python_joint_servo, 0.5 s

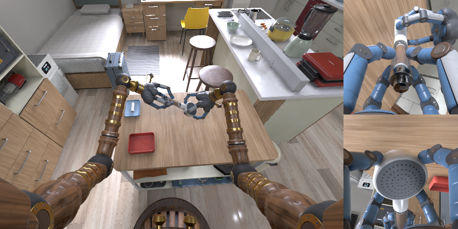R joints 21 23 -24 94 45 -98 -120, 722 -102 117, 15 58 -80, -75 59 29, 87, tips 0 -54 178, 54 -1 178, 0 53 178, -53 0 178. L joints 24 27 -30 94 67 -94 146, 711 35 204, 7 -82 -57, 48 -47 74, 33, tips 0 26 178, 26 0 178, 0 -26 179, -27 0 178. Torso joints 404. Base. Head 2 53. Camera 112 2 861, 60 2 -80, 3 -100 0
right.servo_j([0.366, 0.408, -0.427, 1.645, 0.784, -1.715, -2.096])
right.gripper.move(0.087)
right.move_thumb(0.000, -0.054, 0.178)
right.move_index(0.054, -0.001, 0.178)
right.move_middle(0.000, 0.053, 0.178)
right.move_ring(-0.053, 0.000, 0.178)
left.servo_j([0.423, 0.467, -0.519, 1.640, 1.171, -1.642, 2.541])
left.gripper.move(0.033)
left.move_thumb(0.000, 0.026, 0.178)
left.move_index(0.026, 0.000, 0.178)
left.move_middle(0.000, -0.026, 0.179)
left.move_ring(-0.027, 0.000, 0.178)
torso.move(0.404)
base.move(0.000, 0.000, 0.000)
head.move(0.030, 0.919)

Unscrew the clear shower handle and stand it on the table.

right.servo_j([0.366, 0.408, -0.427, 1.645, 0.787, -1.715, -2.100])
right.gripper.move(0.072)
right.move_thumb(0.000, -0.028, 0.168)
right.move_index(0.016, 0.001, 0.163)
right.move_middle(0.003, 0.015, 0.162)
right.move_ring(-0.015, -0.001, 0.162)
left.servo_j([0.508, 0.489, -0.638, 1.642, 1.214, -1.594, 1.900])
left.gripper.move(0.045)
left.move_thumb(0.000, 0.032, 0.178)
left.move_index(0.032, 0.001, 0.178)
left.move_middle(0.000, -0.033, 0.178)
left.move_ring(-0.033, 0.000, 0.178)
head.move(0.031, 0.916)
